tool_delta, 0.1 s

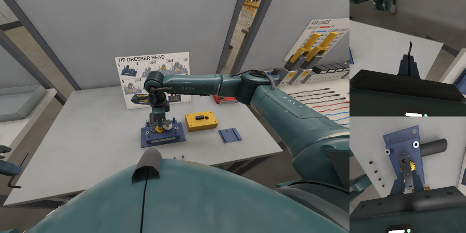R -69 432 331, -2 100 0, -18 0 98, 24. L -459 350 94, 0 100 0, -98 0 -18, 4. Base. Head -10 50. Camera 1398, 0 77 64, 100 0 0

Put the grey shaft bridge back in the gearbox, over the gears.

R500500509500499500476 L500500500500500500497 B500500500 E500500
